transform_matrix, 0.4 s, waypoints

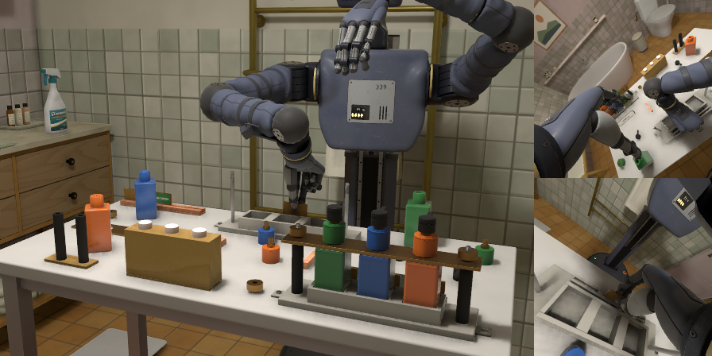R 494 -137 908, -2 -4 -100, -99 17 1, 0, tips 16 40 124, 23 54 125, 7 54 125, -10 43 55, -22 42 51. L 545 -18 1212, 0 0 -100, -94 34 0, 96, tips 15 12 123, 21 -106 124, 4 -106 125, -13 -107 122, -28 -104 102. Base. Camera 1753 72 1277, -95 -21 -24, -21 98 0
right matrix: -0.171 -0.985 -0.018 0.494 -0.984 0.171 -0.043 -0.137 0.046 0.010 -0.999 0.908; gripper: 0.000; thumb: 0.016 0.040 0.124; index: 0.023 0.054 0.125; middle: 0.007 0.054 0.125; ring: -0.010 0.043 0.055; little: -0.022 0.042 0.051
left matrix: -0.344 -0.939 0.001 0.545 -0.939 0.344 -0.005 -0.018 0.004 -0.003 -1.000 1.212; gripper: 0.096; thumb: 0.015 0.012 0.123; index: 0.021 -0.106 0.124; middle: 0.004 -0.106 0.125; ring: -0.013 -0.107 0.122; little: -0.028 -0.104 0.102
base: 0.000 0.000 0.000

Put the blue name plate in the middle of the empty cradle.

right matrix: -0.172 -0.985 -0.019 0.494 -0.984 0.172 -0.041 -0.137 0.044 0.011 -0.999 0.897; thumb: 0.018 0.060 0.116; index: 0.022 0.044 0.121; middle: 0.006 0.044 0.120; ring: -0.010 0.043 0.056
left matrix: -0.345 -0.939 0.002 0.545 -0.939 0.345 -0.005 -0.018 0.004 -0.003 -1.000 1.213
